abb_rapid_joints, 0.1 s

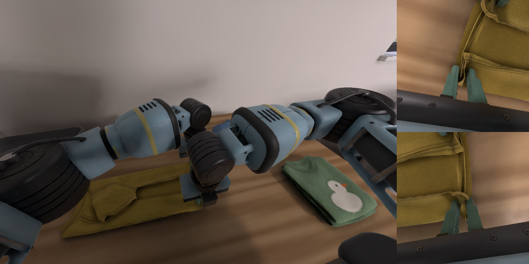R joints 132 30 -98 126 85 -83 97, 414 -83 776, 11 1 -99, -1 -100 -1, 14. L joints 124 -7 -89 63 92 -93 -110, 532 -97 776, -8 1 -100, 1 100 1, 16. Torso joints 254. Base. Head -16 38. Camera 241 -23 1167, 76 -21 -62, -27 -96 0
T_ROB_R: MoveAbsJ [132.1,29.9,-97.6,125.9,84.9,-83.4,97.0], vmax, fine, tool0;
T_ROB_R: g_MoveTo 13.7;
T_ROB_L: MoveAbsJ [124.5,-7.5,-88.8,62.5,91.8,-92.7,-110.4], vmax, fine, tool0;
T_ROB_L: g_MoveTo 16.0;
Set_torso [254.3];
Set_base [0.0,0.0,0.0];
Set_head [-15.7,38.3];

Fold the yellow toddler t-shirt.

T_ROB_R: MoveAbsJ [131.8,29.1,-98.0,125.4,84.5,-83.4,97.4], vmax, fine, tool0;
T_ROB_R: g_MoveTo 10.4;
T_ROB_L: MoveAbsJ [124.7,-6.4,-90.1,63.4,93.1,-91.3,-110.6], vmax, fine, tool0;
T_ROB_L: g_MoveTo 10.5;
Set_base [0.0,0.2,0.0];
